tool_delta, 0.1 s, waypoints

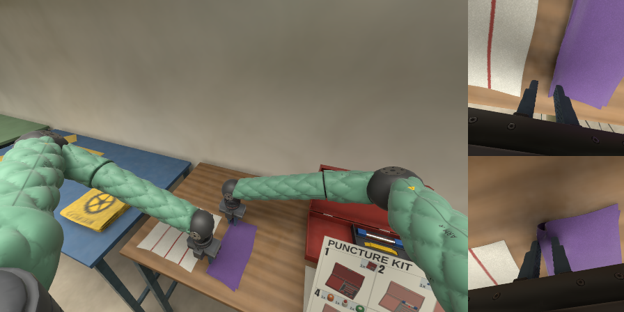R -6 737 532, 0 100 0, 92 0 -39, 18. L -104 709 353, 1 100 0, 92 0 -39, 27. Base. Camera 758, 0 56 83, 100 0 0

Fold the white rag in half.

R500488489500501500503 L504488482500500501506 B500500500
